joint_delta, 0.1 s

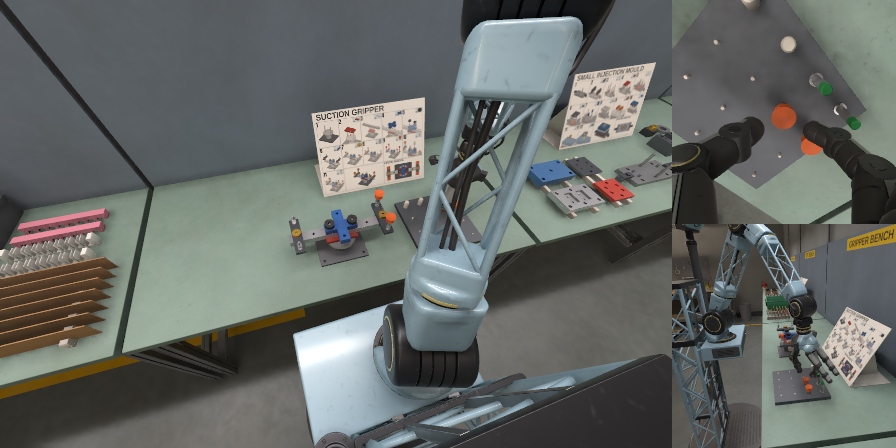R joints 18 22 -27 123 17 37 -10, 464 -353 92, 3 -3 -100, 68 -73 4, 38, tips 0 -32 176, 30 124 157, 0 30 178, -30 125 157. Torso joints 463. Base. Head -17 54. Camera 10 181 755, 56 -17 -81, -29 -96 0

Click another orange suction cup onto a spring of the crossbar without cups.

R508510507505511480490501t500500500i500500500m500500500r500500500 B500500500
